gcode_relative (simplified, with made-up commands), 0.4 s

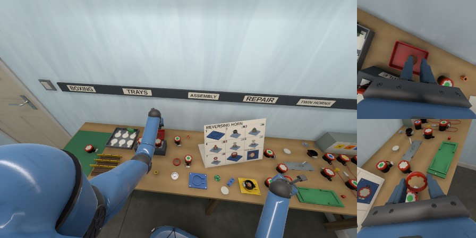R 569 -436 934, 61 -54 -58, -66 -75 0, 52. L 688 407 929, 34 18 -92, 47 -88 1, 22. Base. Head 20 44. Camera 108 29 1673, 68 25 -70, 34 -94 0

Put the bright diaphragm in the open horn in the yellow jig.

T1 G91 G1 X-0.4 Y0.1 Z0.6 A0.0 B0.0 C0.0 S43.6
T2 G91 G1 X-23.5 Y-78.0 Z16.4 A2.2 B-5.4 C-4.3 S39.6
